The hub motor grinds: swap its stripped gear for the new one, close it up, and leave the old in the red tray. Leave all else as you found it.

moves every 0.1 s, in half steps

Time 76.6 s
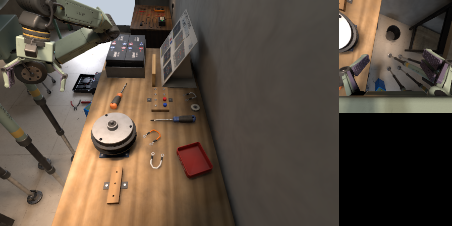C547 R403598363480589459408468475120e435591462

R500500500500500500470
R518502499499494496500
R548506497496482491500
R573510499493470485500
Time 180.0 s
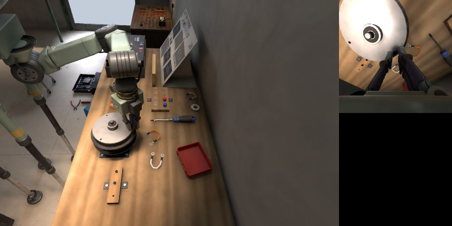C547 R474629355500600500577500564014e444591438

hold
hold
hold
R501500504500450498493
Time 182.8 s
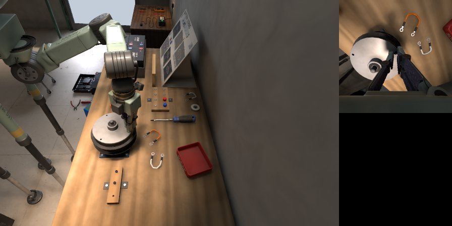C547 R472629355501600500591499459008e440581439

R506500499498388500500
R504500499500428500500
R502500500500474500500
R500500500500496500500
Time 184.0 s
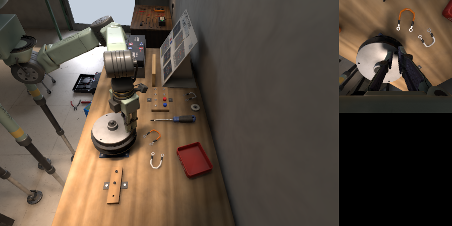C547 R471629356501600500562500421014e442585439

R499502506500622500500
R499500508502622500500
R499500506502620500500e505514503
R501500506502622500500e501502504
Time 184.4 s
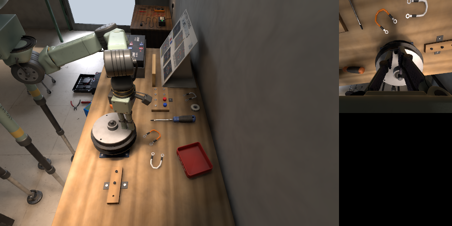C547 R471629357501600500476500403014e443591440

R503500506500618502500
R505500505500620502500e497496505
R507502503500620500500
R506498501500620500500e502506500
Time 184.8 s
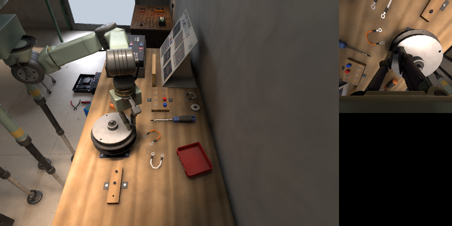C547 R472629358500600500410500457014e443591441

R506500499500622500500e498494500
R506500499500622500500
R506500499500622500500e503508495
R506500497500620500500e499494496
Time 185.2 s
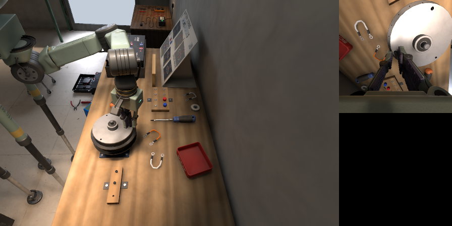C547 R473629358500600500410500543014e444591440

R506500497502622500500
R503498495502622500500e503502491
R503502493500620500500e499496496
R501500494500622500500
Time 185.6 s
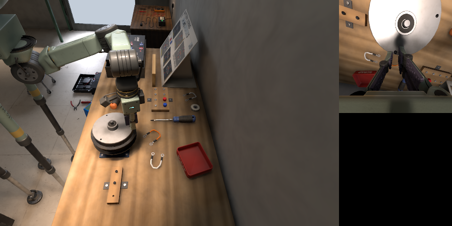C547 R474629357500600500478500598014e444591439

R499500494500620500500e505508493
R499502492500624500500e499494496
R497500494500622500500e499496496
R495498497500610500500
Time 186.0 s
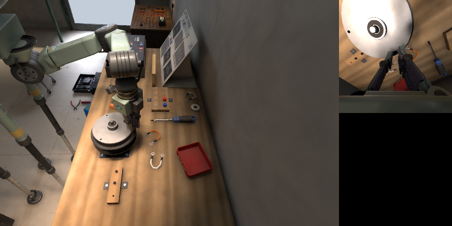C547 R474629356500600500562500578014e444591438

R497500496500570500500
R500500498500528500500
hold
hold
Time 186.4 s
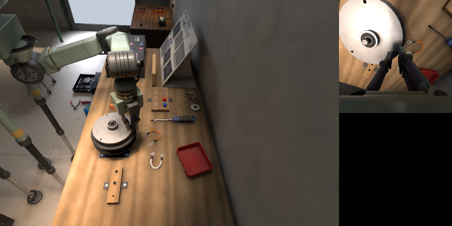C547 R474629355500600500584500554014e445593437

R503502504500448500493
R503500506500400500500
R503498506500380500500
R503500506500380500500
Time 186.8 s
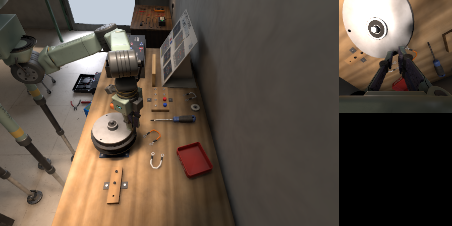C547 R474629356500600500541500591014e443589438

R501500506500378500500
R499500506500378500500
R499500506500380500500
R497500507500378500500
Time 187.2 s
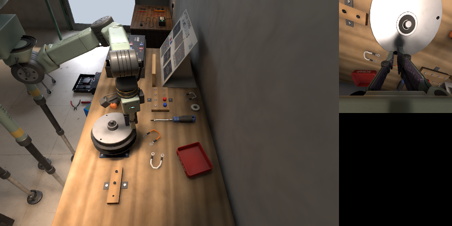C547 R474629357500600500454500589008e441583440

R497500505500380500500e493490507
R495500505500380500497
R494500503500378500500e499502506
R494500503500380500500e499500504
